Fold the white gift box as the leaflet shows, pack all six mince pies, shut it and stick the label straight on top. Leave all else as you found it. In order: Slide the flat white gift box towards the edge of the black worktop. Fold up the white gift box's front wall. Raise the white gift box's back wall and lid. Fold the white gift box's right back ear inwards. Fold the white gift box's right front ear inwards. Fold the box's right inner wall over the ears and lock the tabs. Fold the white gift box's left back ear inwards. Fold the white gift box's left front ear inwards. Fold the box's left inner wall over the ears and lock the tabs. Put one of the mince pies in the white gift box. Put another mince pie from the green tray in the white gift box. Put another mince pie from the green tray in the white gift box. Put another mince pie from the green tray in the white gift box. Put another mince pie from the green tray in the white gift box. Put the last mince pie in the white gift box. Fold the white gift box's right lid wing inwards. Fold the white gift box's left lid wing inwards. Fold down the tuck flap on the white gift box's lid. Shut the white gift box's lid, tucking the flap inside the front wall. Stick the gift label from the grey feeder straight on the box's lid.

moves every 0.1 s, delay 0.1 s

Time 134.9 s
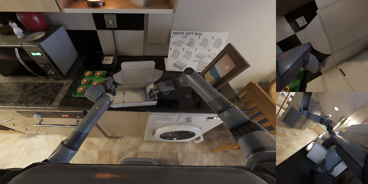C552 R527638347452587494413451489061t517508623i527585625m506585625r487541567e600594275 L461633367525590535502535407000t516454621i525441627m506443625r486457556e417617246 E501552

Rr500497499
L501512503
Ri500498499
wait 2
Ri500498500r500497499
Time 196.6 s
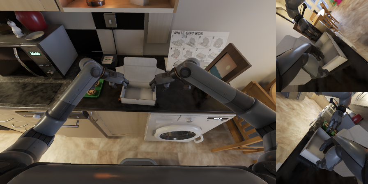C552 R530620347495599510402493517036t516521624i526573624m506573625r487541566e612580272 L471619354502596528400504494042t517482624i526424625m506424624r487459569e404602269 E501552

R513494500493517503500t501500500 L491490494501483504500r500500499
R513493499493517503500 L493492494501485504500
R513493498493517504500 L495495496501489503500e502504495
R513494499493517504500 L498497499
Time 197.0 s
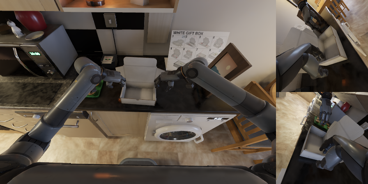C552 R535617347490600500410491543036t517521624i526573624m506573625r487541566e615578267 L466615351489595529405499469042t517482624i526424625m506424624r487460567e402603265 E501552

R513494500493517504500
R512494500492517504500 L500501500
R512493499492517503500
R513493499493517503500
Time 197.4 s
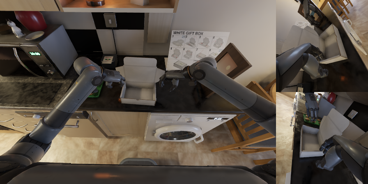C552 R540614346484598493423492563036t517521624i526573624m506573625r487541566e618576261 L466614351487595529406498465042t517482624i526424625m506424624r487460567e403604265 E501552

R513493498493517504500
R513493499493517504500 L500500500
R513494499493517504500
R512494499493517503500
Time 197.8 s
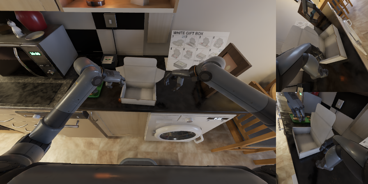C552 R546611346475596486445497583036t517521624i526573624m506573625r487541566e621574257 L466614351487595529406498465042t517482624i526424625m506424624r487460567e403604265 E501552

R512493498492517503500
R513493498492517504500
R512494499493516504500
R510495499495513503500
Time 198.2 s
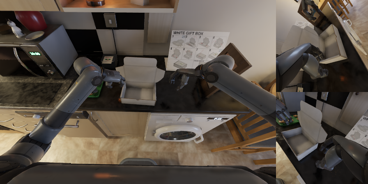C552 R552607345465592483468505595036t517521624i526573624m506573625r487541566e623571252 L466614351487595529406498465042t517482624i526424625m506424624r487460567e403604265 E501552

R507496499496509501500
hold
R501500500499501500500
hold
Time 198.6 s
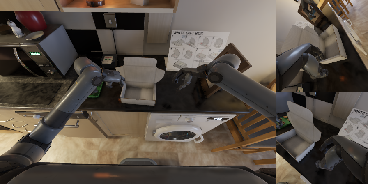C552 R554606345460590483482510598036t517521624i526573624m506573625r487541566e624569250 L466614351487595529406498465042t517482624i526424625m506424624r487460567e403604265 E501552

hold
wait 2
R500500499 L499499499
hold
R500500499
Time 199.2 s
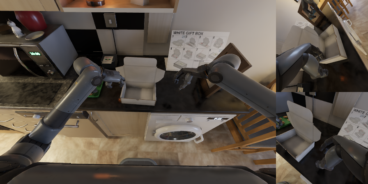C552 R555606344460590483482511598036t517521624i526573624m506573625r487541566e624569250 L465614351487595529406498465042t517482624i526424625m506424624r487460567e403604264 E501552

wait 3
Lt500502501i500497501m500503500
Lt500511502i501488502m500514492
Lt500521500i502482501m500529473
Lt500525498i502477498m500528462
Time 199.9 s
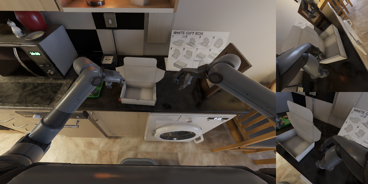C552 R555606344460590483482511598036t517521624i526573624m506573625r487541566e624569250 L465614351487595529406498465045t517486625i527419626m506429622r487460567e403604264 E501552

Lt500520497i502482497m500514466
Lm500502480
Lm500501490
Lm500501495
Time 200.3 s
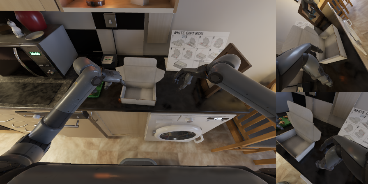C552 R555606344460590483482511598036t517521624i526573624m506573625r487541566e624569250 L465614351487595529406498465068t517510623i529396624m506455582r487460567e403604264 E501552

hold
hold
hold
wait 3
L478505504502494501500t500489502i499505502
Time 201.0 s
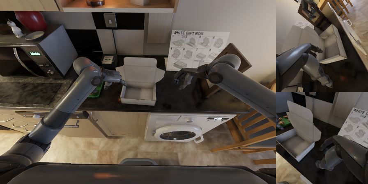C552 R555606344460590483482511598036t517521624i526573624m506573625r487541566e624569250 L465614351487595529406498465071t517513622i529394624m506456575r487460567e403604264 E501552

L456510508505488503500t500484502i499511502
L447512510506487504500t500491501i499511501
L448511510506487504500t500496500i499511500
L449511510506487504500t500497499i500502499
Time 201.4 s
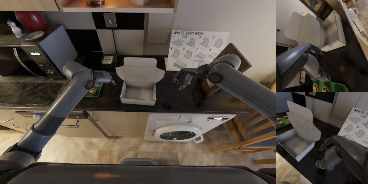C552 R555606344460590483482511598036t517521624i526573624m506573625r487541566e624569250 L447618354478592532413497451052t517500624i528406625m506456575r487460567e398603257 E501552

L449512510505486504500t500497500i500503500e496502479
L449512510505486504500t500493500i499505500m500500499r500500499e498503482
L449512510506487504500t500499500i500502500r500501500e498502484
L449511510506487504500t500501500e499502487
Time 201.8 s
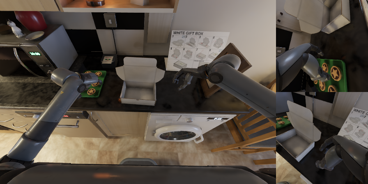C552 R555606344460590483482511598036t517521624i526573624m506573625r487541566e624569250 L424623359467588533425497434044t517495624i527412625m506456575r487460566e396603248 E501552

L449511510506487504500
L452511510506487504500
L457510508505488504500r500499500
L474506505503493502500
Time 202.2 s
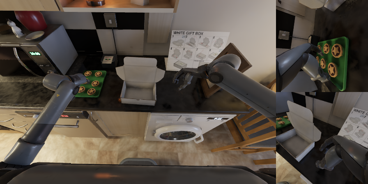C552 R555606344460590483482511598036t517521624i526573624m506573625r487541566e624569250 L402627363455583533440499420047t517497624i527411625m506456574r487460567e396604243 E501552

hold
hold
hold
hold
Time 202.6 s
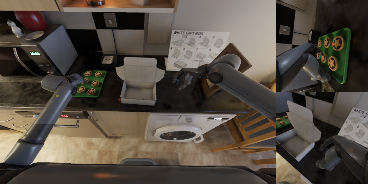C552 R555606344460590483482511598036t517521624i526573624m506573625r487541566e624569250 L397628364453582533443500418047t517497624i527411625m506456574r487459567e396605243 E501552

L500515500
L500528500
L500528500
L500520501
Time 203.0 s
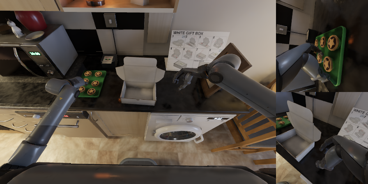C552 R555606344460590483482511598036t517521624i526573624m506573625r487541566e624569250 L397636364453582532443500418047t517497624i527411625m506456574r487459567e398606242 E501552

L501511500
hold
hold
Lt500498500i500503500
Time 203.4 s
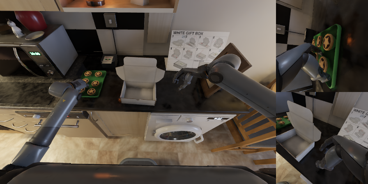C552 R555606344460590483482511598036t517521624i526573624m506573625r487541566e624569250 L397640364453582533443500418047t517497624i527411625m506456574r487459567e399607242 E501552

Lt500496500i499505500
L500501500
Lt500496500i499505500
Lt500497500i500505500
Lt500497500i500505500
Lt500497500i500505500
Li500505500
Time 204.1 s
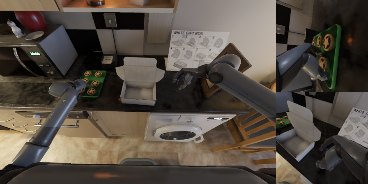C552 R555606344460590483482511598036t517521624i526573624m506573625r487541566e624569250 L398640364453582533443501418037t517490624i527417625m506456574r487459567e399607241 E501552

Lt500497500i500505500
L499501500t500497500i500505500
Li500505500
Lt500502500i500501500
Lt500498500i500503500r500500499
Lt500497500m500500497r500500497
Lt500496500i500504500
Li500505500m500500497r500500497
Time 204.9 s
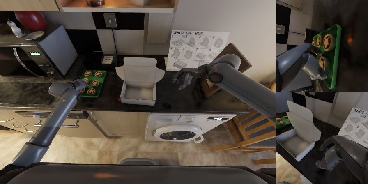C552 R555606344460590483482511598036t517521624i526573624m506573625r487541566e624569250 L398640364453582533443501418033t517488624i526421625m506456573r487459565e399607241 E501552

Lm500500497r500500497
Lt500497500
Lt500496500
L499498500
L501480500i500505499
L507461500500501501500
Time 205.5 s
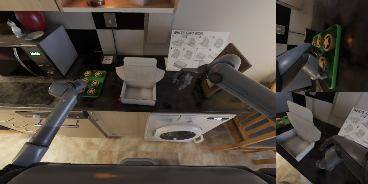C552 R555606344460590483482511598036t517521624i526573624m506573625r487541566e624569250 L398640364453582533443500418032t517487624i526422625m506456569r487459561e399607241 E501552

L522461497500504501500
L537471495500506500500
L547480495500508500500e506504507
L551486495500509500500
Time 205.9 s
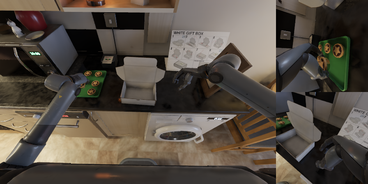C552 R555606344460590483482511598036t517521624i526573624m506573625r487541566e624569250 L407625363455582535439500421031t516487624i526423625m506456569r487459561e397605243 E501552

L553491496499509500500
L553494497499508500500
L553495497500508499500
L554495496500509499500
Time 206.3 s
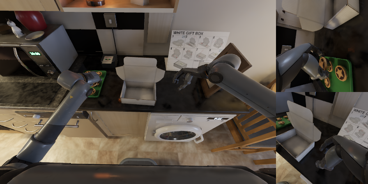C552 R555606344460590483482511598036t517521624i526573624m506573625r487541566e624569250 L430620361459582540429499430031t516487624i526423625m506456569r487459561e400607248 E501552

L554496496500509500500
L554496497500509500500t501496500r500499500
L554495497500509499500
L553496497500509499500
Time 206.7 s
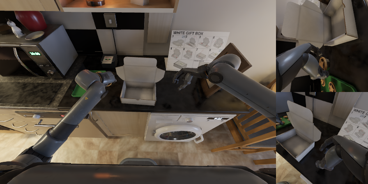C552 R555606344460590483482511598036t517521624i526573624m506573625r487541566e624569250 L454619360465582546420499440031t517487624i526424625m506456569r487459561e406609256 E501552

L553496497500509500500e523505520
L552497498500509500500
L547502504500508499500
L539506509500508499500
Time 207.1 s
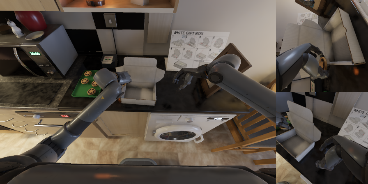C552 R555606344460590483482511598036t517521624i526573624m506573625r487541566e624569250 L478617359471582550413499451030t517486624i526424625m506456569r487459561e416611265 E501552

L522505507
L507502502
hold
hold
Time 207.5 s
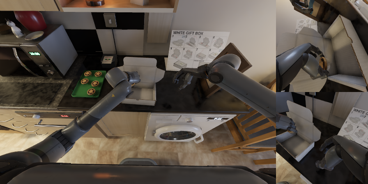C553 R555606344460590483482511598036t517521624i526573624m506573625r487541566e624569250 L488619361475582551410500457030t517486624i526424625m506456569r487459561e420611270 E501552

hold
hold
L499500501
L499500501
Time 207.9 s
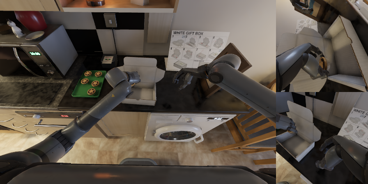C552 R555606344460590483482511598036t517521624i526573624m506573625r487541566e624569250 L489619362476582552410500457030t517486624i526424625m506456569r487459561e420611270 E501552

hold
hold
L499519502
L499537504
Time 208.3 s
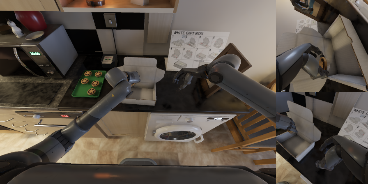C552 R555606344460590483482511598036t517521624i526573624m506573625r487541566e624569250 L488619362476582552410500457030t517486624i526424625m506456569r487459561e420611270 E501552

L498540503
L498533502t500496499i500504500
L499526501
L499519501
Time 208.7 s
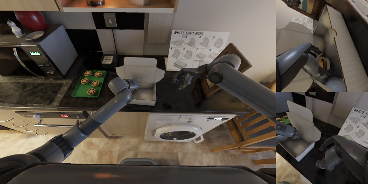C553 R555606344460590483482511598036t517521624i526573624m506573625r487541566e624569250 L488636363475582551410500457029t517486624i526424625m506456569r487459561e420613265 E501552

L499511500
L500505500
L500502500
hold
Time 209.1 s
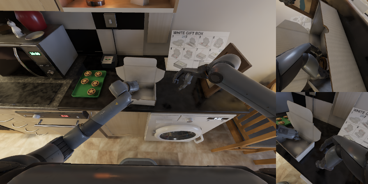C552 R555606344460590483482511598036t517521624i526573624m506573625r487541566e624569250 L488640364476582552410500457029t517486623i526424625m506456569r487459561e421614264 E501552

hold
Lt500498500i500502500
Lt500501500i500501500
Li500499500
Lt500502500i500498500
Lt500502500i500497500
Lt500503500i500496500
Lt500504500i501491500m500500502r500501502
Li501491500m500500504r500501504
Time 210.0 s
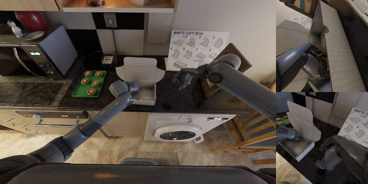C552 R555606344460590483482511598036t517521624i526573624m506573625r487541566e624569250 L487640364476582552410500457033t516489623i526423625m506456569r487459561e421614264 E501552

Lt500501500i501491500m500500504r500501504
Lm500500503
L502494496i500495500m500500502r500500502
L505483489
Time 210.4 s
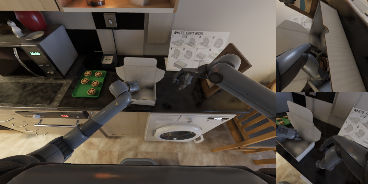C552 R555606344460590483482511598036t517521624i526573624m506573625r487541566e624569250 L488640364476582552410500457039t516491623i527415625m506456573r487460566e421614264 E501552

L504470487i500502500
L500461489i499504500
L489461494500499500500t500505500i500499500
L475469499500496500500
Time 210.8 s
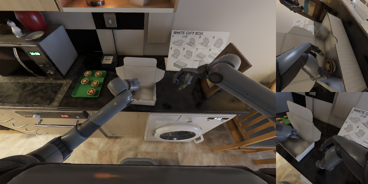C552 R555606344460590483482511598036t517521624i526573624m506573625r487541566e624569250 L489628359476582552410500457040t516491623i527414625m506456575r487460567e419613264 E501552

L462481502500492500500
L452492503499490500500e485499486
L448498504500489500500
L447502507500488501500
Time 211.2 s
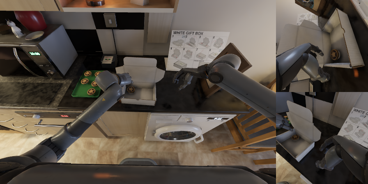C553 R555606344460590483482511598036t517521624i526573624m506573625r487541566e624569250 L473619359471582549414500448045t516496623i527412625m506456575r487460567e413611261 E501552

L448504512500488501500
L450506517500488500500
L450507520500488500500
L450507521500488501500
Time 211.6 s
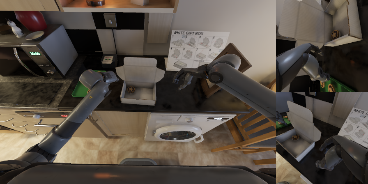C552 R555606344460590483482511598036t517521624i526573624m506573625r487541566e624569250 L450621364463582543425500434046t516496623i527412625m506456575r487460567e408610256 E501552

L450507521500488501500
L451506521501489500500
L451506521501489500500
L450506521500488501500
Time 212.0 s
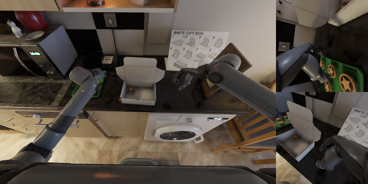C552 R555606344460590483482511598036t517521624i526573624m506573625r487541566e624569250 L428624373456582536438500422046t516496623i527411625m506456575r487460567e405608258 E501552

L450507521500488501500
L451507521501489500500
L459506517500490500500
L474503511500494501500
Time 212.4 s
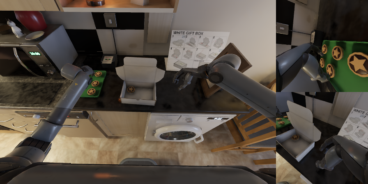C552 R555606344460590483482511598036t517521624i526573624m506573625r487541566e624569250 L406627381450582527452500412046t516496623i527411625m506456575r487460567e403605263 E501552

L487500505501497501500
L496500501
hold
hold
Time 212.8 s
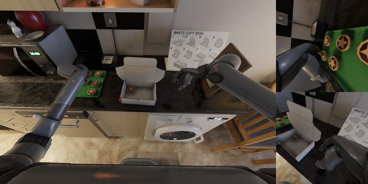C552 R555606344460590483482511598036t517521624i526573624m506573625r487541566e624569250 L398628384448582524458500409046t516496623i527411625m506456575r487460567e403604265 E501552

hold
L500500500
L500502500
L501514499
L501527498
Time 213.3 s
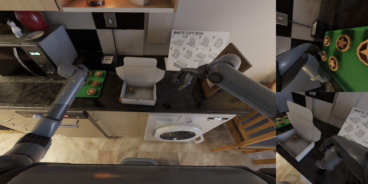C552 R555606344460590483482511598036t517521624i526573624m506573625r487541566e624569250 L398628384448582524458500409046t516496623i527411625m506456575r487460567e403604265 E501552

L501527499
L501521499
L501511499
hold
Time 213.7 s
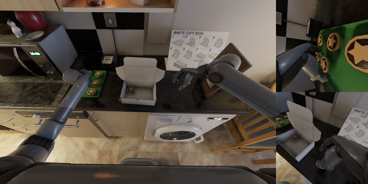C553 R555606344460590483482511598036t517521624i526573624m506573625r487541566e624569250 L398639384448582524458500409046t516496623i527411625m506456575r487460567e406606263 E501552

L500500500
Lt501497500i500504500
Lt500495500i499506500
hold
Lt500496500i499506500
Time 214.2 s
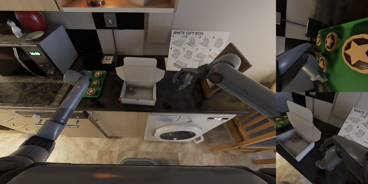C552 R555606344460590483482511598036t517521624i526573624m506573625r487541566e624569250 L399640384448582524458500409042t517494623i527415625m506456575r487460567e406606263 E501552

Lt500496500i499505500
Li499505500
Lt500497500i499505500
Lt500501500i500501500
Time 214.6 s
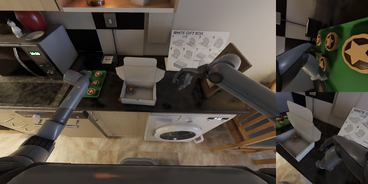C552 R555606344460590483482511598036t517521624i526573624m506573625r487541566e624569250 L399640384448582524458500409034t517489623i526421625m506456575r487460567e406606263 E501552

Lt501498500i500503500m500500499r500500498
Lm500500497r500500497
Lt501495500i500504500
Lt500495500m500500497r500500497
Li500504499m500500497
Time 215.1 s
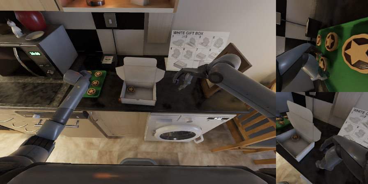C552 R555606344460590483482511598036t517521624i526573624m506573625r487541566e624569250 L398640384448582524458500409033t517489623i526423625m506456572r487460564e406606263 E501552

Lr500499498
hold
L500496499
L502479499
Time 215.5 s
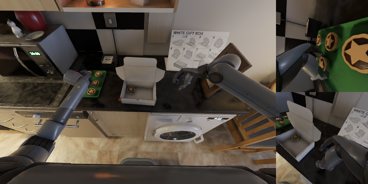C552 R555606344460590483482511598036t517521624i526573624m506573625r487541566e624569250 L399640384448582524458500409032t517488623i526423624m506456569r487459562e406606263 E501552

L507462497500501500500
L521465489500503500500
L535478481500505500500
L543487477500507500500
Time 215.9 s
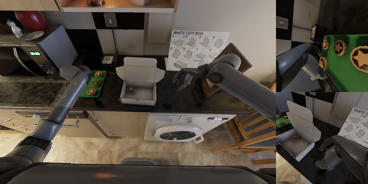C553 R555606344460590483482511598036t517521624i526573624m506573625r487541566e624569250 L405627381449582526455500411032t517488623i526424624m506456569r487459562e404605263 E501552

L547491476499507500500
L549493476499507500500
L550492477500507500500
L550493479500507500500e512509495
